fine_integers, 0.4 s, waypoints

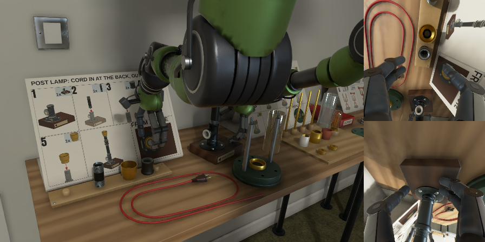R 605 -164 62, 12 42 -90, -93 -26 -25, 60, tips 0 -39 145, 12 38 146, -12 38 147. L 553 143 120, -1 0 -100, 99 12 -1, 75, tips 0 46 145, 12 -46 147, -12 -46 147. Base. Camera -103 413 451, 81 -46 -36, -48 -88 5
60511,-16371,6204,-21941,15910,2051,5992,0,-3891,14549,1151,3837,14640,-1152,3785,14693,55342,14320,11978,-20859,-23437,106,7512,0,4648,14545,1151,-4597,14673,-1152,-4550,14657,0,0,0

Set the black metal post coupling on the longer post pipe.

60149,-16287,5423,-21887,15797,2011,6762,0,-3883,14564,1152,5332,14782,-1151,3828,14714,55335,14472,10868,-21024,-23307,-61,7536,0,4684,14535,1151,-4628,14649,-1152,-4628,14631,7,-5,0
